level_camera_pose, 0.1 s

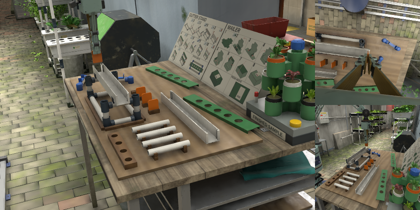R -302 401 1609, 0 100 -1, -35 1 94, 3. Base. Camera 628, -3 39 92, 100 7 0
R425600652500600499465501594003 B500500500

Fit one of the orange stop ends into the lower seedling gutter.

R425601652500600500465500594000
